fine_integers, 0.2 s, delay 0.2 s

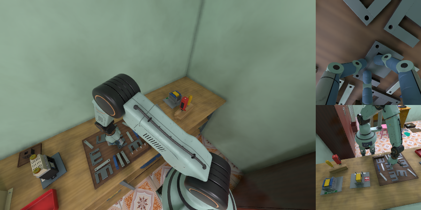R 463 216 26, -1 0 -100, 2 -100 0, 20, tips 0 -12 145, 20 8 146, -19 8 147. Base. Camera 33 164 768, 55 -39 -73, -58 -82 0
46270,21629,2584,-31407,-372,171,2016,0,-1222,14510,2025,826,14610,-1855,783,14662,0,0,0

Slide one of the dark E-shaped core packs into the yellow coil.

46394,21565,4012,-31393,-368,150,521,0,-64,13907,22,23,13613,294,-165,13516,-2,-4,0
